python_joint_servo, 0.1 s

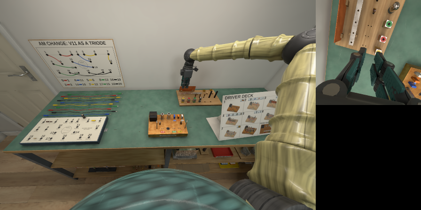R joints 122 45 43 89 -66 -69 -50, 817 -370 166, -1 0 -100, -99 17 1, 22. Torso joints 649. Base. Camera 130 -16 680, 69 -13 -71, -19 -98 0
arm.servo_j([2.124, 0.783, 0.754, 1.555, -1.147, -1.213, -0.871])
arm.gripper.move(0.022)
torso.move(0.649)
base.move(0.000, 0.000, 0.000)

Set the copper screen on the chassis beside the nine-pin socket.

arm.servo_j([2.069, 0.759, 0.768, 1.418, -1.131, -1.224, -0.968])
